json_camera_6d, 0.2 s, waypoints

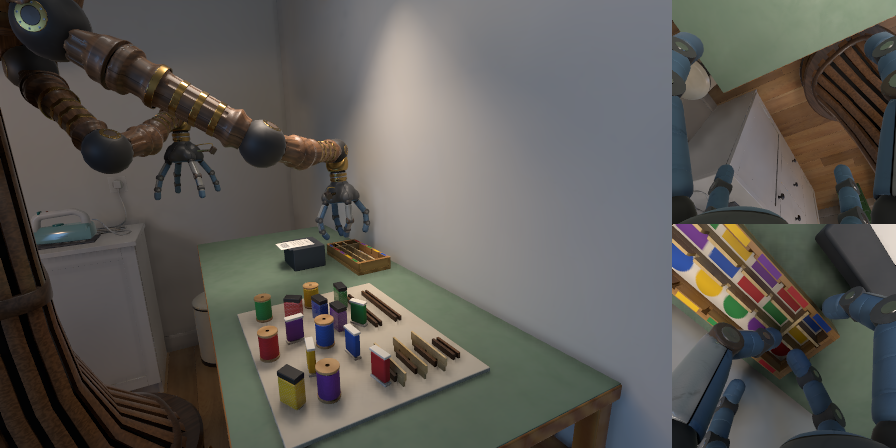R 28 28 1234, 10 98 18, -41 -12 90, 15, tips 0 -17 179, 65 0 179, 0 18 178, -85 0 179. L -541 -121 1284, 5 97 24, 70 13 -70, 195, tips 0 110 179, 110 0 179, 0 -110 179, -110 0 179. Base. Camera 409, -5 -97 -24
{"right": {"position": [0.028, 0.028, 1.234], "rotation": [-0.906, 0.163, -0.392, -0.412, -0.120, 0.903], "gripper": 0.015, "thumb": [0.000, -0.017, 0.179], "index": [0.065, 0.000, 0.179], "middle": [0.000, 0.018, 0.178], "ring": [-0.085, 0.000, 0.179]}, "left": {"position": [-0.541, -0.121, 1.284], "rotation": [0.712, -0.199, 0.673, 0.700, 0.135, -0.701], "gripper": 0.195, "thumb": [0.000, 0.110, 0.179], "index": [0.110, 0.000, 0.179], "middle": [0.000, -0.110, 0.179], "ring": [-0.110, 0.000, 0.179]}, "base": [0.000, 0.000, 0.000]}

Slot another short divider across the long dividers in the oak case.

{"right": {"position": [0.028, 0.004, 1.218], "rotation": [-0.916, 0.156, -0.369, -0.389, -0.125, 0.913], "gripper": 0.015, "thumb": [0.000, -0.017, 0.179], "index": [0.064, 0.000, 0.179], "middle": [0.000, 0.018, 0.179], "ring": [-0.084, 0.000, 0.179]}, "left": {"position": [-0.541, -0.121, 1.284], "rotation": [0.712, -0.200, 0.673, 0.700, 0.134, -0.701], "gripper": 0.195, "thumb": [0.000, 0.110, 0.179], "index": [0.110, 0.000, 0.179], "middle": [0.000, -0.110, 0.179], "ring": [-0.110, 0.000, 0.179]}, "base": [0.000, 0.000, 0.000]}
